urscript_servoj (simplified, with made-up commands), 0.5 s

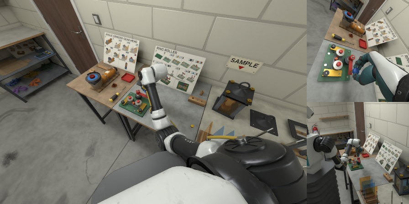R joints 28 -5 100 4 -93 -13, 550 -175 181, -1 0 -100, 96 27 -1, 15, tips 15 31 124, 25 60 125, 7 62 125, -10 43 56, -22 42 50. Torso joints 456. Base. Head -22 52. Camera 62 -31 701, 57 -23 -79, -38 -93 0
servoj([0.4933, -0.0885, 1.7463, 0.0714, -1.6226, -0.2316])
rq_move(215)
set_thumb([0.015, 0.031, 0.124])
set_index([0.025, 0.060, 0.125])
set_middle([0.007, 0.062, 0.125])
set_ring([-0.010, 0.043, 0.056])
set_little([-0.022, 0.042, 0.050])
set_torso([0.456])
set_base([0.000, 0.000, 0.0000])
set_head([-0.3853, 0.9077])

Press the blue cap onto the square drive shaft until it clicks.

servoj([0.6697, -0.1291, 1.2950, 0.0733, -1.3430, -0.2804])
rq_move(254)
set_thumb([0.018, 0.055, 0.115])
set_index([0.022, 0.048, 0.121])
set_middle([0.006, 0.052, 0.120])
set_ring([-0.010, 0.044, 0.055])
set_base([0.000, 0.000, 0.0002])
